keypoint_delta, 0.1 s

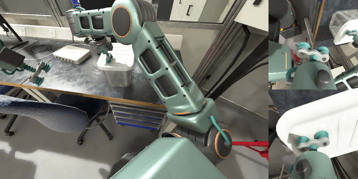R -148 340 529, 22 97 10, 5 -12 99, 40. L -285 211 239, 47 85 22, 24 -36 90, 40. Camera 544, 0 76 65, 100 0 0

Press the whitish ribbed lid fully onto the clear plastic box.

R508475493492502506492499505 L500500499
